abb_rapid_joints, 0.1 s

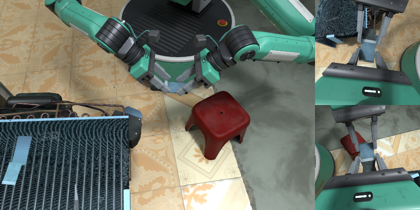R joints 72 -5 -70 79 -89 69 -52, 490 288 469, -25 65 -72, 80 55 22, 49. L joints -8 63 17 134 -98 68 -26, 466 327 461, 52 -50 -69, -81 -55 -21, 47. Torso joints 83. Camera 861 549 1059, -42 -33 -84, -60 80 -2
T_ROB_R: MoveAbsJ [71.5,-5.4,-70.3,79.2,-89.2,69.1,-52.4], vmax, fine, tool0;
T_ROB_R: g_MoveTo 48.5;
T_ROB_L: MoveAbsJ [-7.9,63.0,16.6,133.7,-97.9,67.9,-26.4], vmax, fine, tool0;
T_ROB_L: g_MoveTo 47.0;
Set_torso [82.5];

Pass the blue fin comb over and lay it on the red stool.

T_ROB_R: MoveAbsJ [71.5,-5.5,-70.3,79.2,-89.2,69.1,-52.4], vmax, fine, tool0;
T_ROB_R: g_MoveTo 74.6;
T_ROB_L: MoveAbsJ [-7.9,63.0,16.7,133.6,-97.8,67.9,-26.5], vmax, fine, tool0;
T_ROB_L: g_MoveTo 38.1;
